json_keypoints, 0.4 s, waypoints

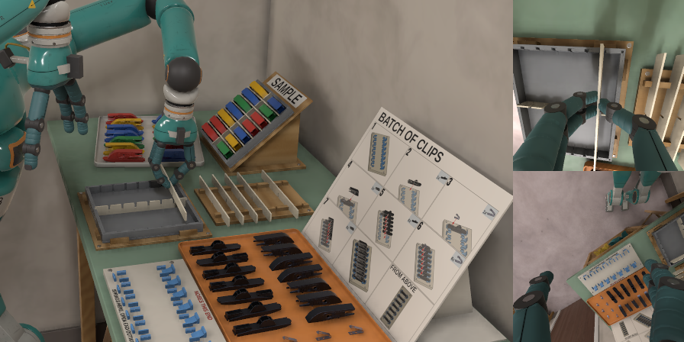R 382 -255 1113, 0 0 -100, 0 100 0, 126, tips 0 -75 146, 12 74 147, -12 74 147. L 410 202 860, -11 -1 -99, 84 53 -10, 0, tips 0 7 144, 12 -6 146, -12 -6 146. Base. Camera 881 -1247 1545, -18 90 -40, 98 21 5
{"right": {"points": [382.2, -255.2, 1232.5, 381.7, -328.3, 1112.5, 381.8, -182.2, 1112.5], "thumb": [0.0, -74.9, 145.6], "index": [11.5, 73.7, 146.7], "middle": [-11.5, 73.6, 146.7]}, "left": {"points": [423.6, 202.7, 979.1, 418.7, 206.9, 858.9, 401.8, 196.2, 860.8], "thumb": [0.0, 7.1, 144.1], "index": [11.5, -6.4, 145.8], "middle": [-11.5, -6.5, 145.8]}, "base": [0.0, 0.0, 0.000]}

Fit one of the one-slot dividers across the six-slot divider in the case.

{"right": {"points": [382.3, -255.2, 1232.4, 381.7, -328.3, 1112.5, 381.9, -182.2, 1112.4], "index": [11.5, 73.6, 146.8]}, "left": {"points": [427.6, 204.0, 970.5, 421.4, 206.4, 850.3, 404.6, 195.9, 852.6], "thumb": [0.0, -18.8, 127.4], "index": [11.5, 14.3, 134.1], "middle": [-11.5, 14.8, 134.1]}, "base": [0.0, -0.3, 0.000]}
